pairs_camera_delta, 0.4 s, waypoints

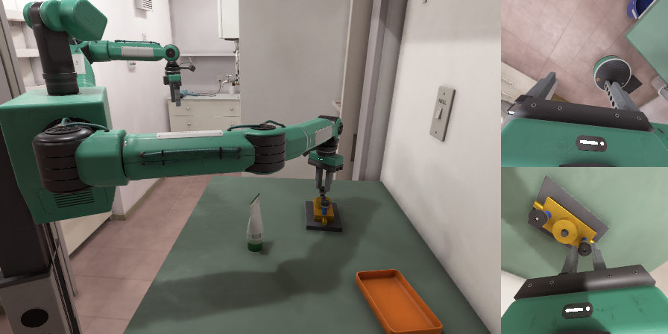R 249 67 1065, 1 93 36, -63 -28 73, 26. L -341 -299 1421, 1 93 36, 38 33 -86, 110. Base. Camera 1546, -1 -93 -36

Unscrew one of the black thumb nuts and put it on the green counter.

R: position x=+0 y=-2 z=-1 rotation rx=-0.3 ry=+14.6 rz=+5.6 grip=+13 | L: position x=+0 y=+0 z=+0 rotation rx=+0.1 ry=+0.0 rz=+0.0 | base forward=+0 left=+0 turn_left=+0.0
